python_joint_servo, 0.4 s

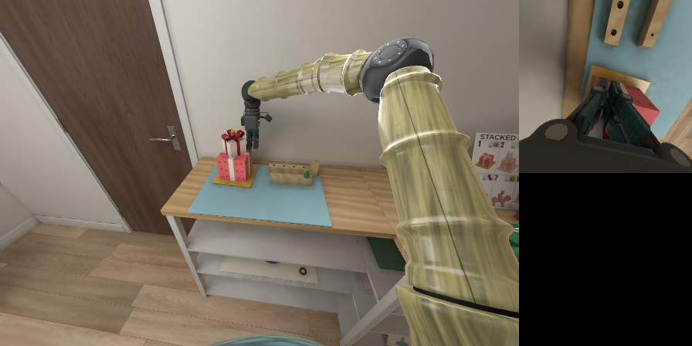R joints 126 15 44 71 -44 -74 -38, 902 -83 164, 0 1 -100, -95 31 0, 5. Torso joints 578. Camera 137 -12 543, 81 -11 -58, -13 -99 0
arm.servo_j([2.191, 0.258, 0.764, 1.231, -0.764, -1.289, -0.655])
arm.gripper.move(0.005)
torso.move(0.578)

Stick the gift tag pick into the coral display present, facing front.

arm.servo_j([2.190, 0.256, 0.765, 1.229, -0.764, -1.289, -0.655])
arm.gripper.move(0.024)
